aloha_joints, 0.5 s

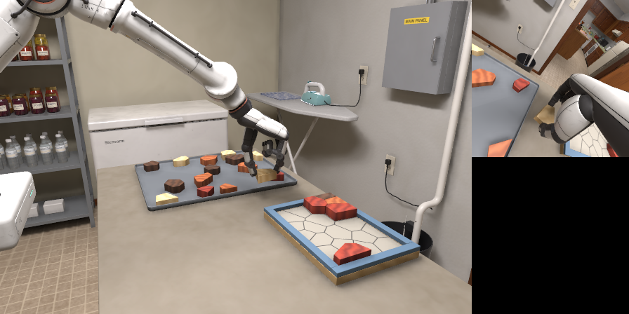R joints 2 39 86 -11 21 3, 808 -11 933, 0 1 -100, 99 -10 0, 30, tips 21 31 177, 21 102 178, 9 63 92, -15 60 82, -31 59 75. Torso joints 554. Base. Camera 382 -844 1283, 35 88 -32, 93 -38 -2
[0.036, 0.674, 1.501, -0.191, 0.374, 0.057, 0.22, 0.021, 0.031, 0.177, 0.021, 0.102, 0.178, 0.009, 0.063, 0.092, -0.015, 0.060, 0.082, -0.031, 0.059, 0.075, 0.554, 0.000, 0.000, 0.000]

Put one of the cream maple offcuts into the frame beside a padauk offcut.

[0.026, 0.710, 1.438, -0.750, 0.548, 0.788, 0.11, 0.021, 0.036, 0.176, 0.021, 0.097, 0.177, 0.009, 0.063, 0.092, -0.015, 0.059, 0.082, -0.030, 0.059, 0.075, 0.554, 0.000, 0.000, 0.000]
